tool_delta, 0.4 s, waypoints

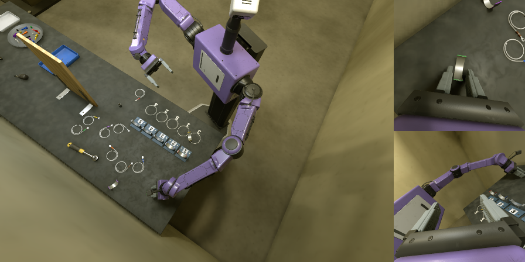R -106 822 619, 68 11 -72, -69 42 -59, 94. L -145 1109 75, -52 85 -4, -8 0 100, 33. Base. Camera 1132, 7 93 37, 100 -8 0

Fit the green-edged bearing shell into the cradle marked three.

R500500500 L500500500500500500480 B500500500
